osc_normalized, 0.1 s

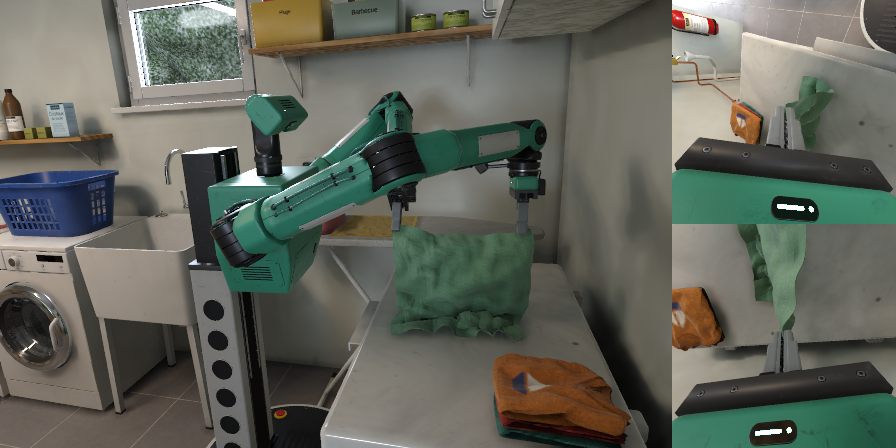R 693 -80 238, 0 -12 -99, 1 99 -12, 2. L 403 -71 236, 0 -65 -76, 1 76 -65, 2. Base. Camera 536 -1165 551, -24 93 -26, 97 24 -6

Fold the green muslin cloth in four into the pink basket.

[0.002, 0.070, -0.063, 0.000, 0.000, 0.000, 1.00, 0.003, 0.070, -0.065, -0.006, 0.003, 0.000, 1.00, 0.000, 0.000, 0.000]
